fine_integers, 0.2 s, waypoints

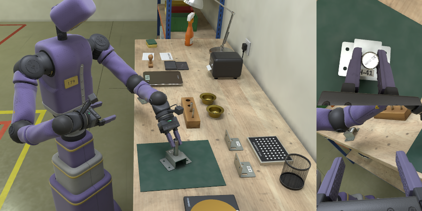R 357 -68 1109, -3 98 -17, 95 -3 -31, 68. L 564 81 989, 71 -24 -66, -32 -95 0, 19. Camera 1109 -645 1699, -56 64 -52, 75 66 1
35710,-6772,110855,-14677,-10969,-8838,6800,56439,8055,98915,27109,-4478,12290,1908

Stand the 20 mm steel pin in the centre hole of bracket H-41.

35720,-6769,110856,-14680,-10979,-8844,6800,56420,8064,99003,27120,-4482,12277,913
